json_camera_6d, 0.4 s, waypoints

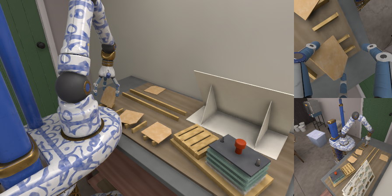R -233 -34 1064, -14 94 30, -96 -20 19, 116, tips 0 -70 147, 52 30 148, -58 36 147. Base. Camera 1360, -4 -88 -47
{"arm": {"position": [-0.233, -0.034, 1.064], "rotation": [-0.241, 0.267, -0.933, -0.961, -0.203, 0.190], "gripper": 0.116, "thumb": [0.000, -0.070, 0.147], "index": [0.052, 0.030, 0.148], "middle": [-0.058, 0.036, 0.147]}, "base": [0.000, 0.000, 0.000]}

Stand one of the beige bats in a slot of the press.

{"arm": {"position": [-0.248, -0.036, 1.046], "rotation": [-0.259, 0.485, -0.835, -0.964, -0.084, 0.250], "gripper": 0.099, "thumb": [0.000, -0.062, 0.148], "index": [0.049, 0.029, 0.148], "middle": [-0.050, 0.025, 0.148]}, "base": [0.000, 0.000, 0.000]}
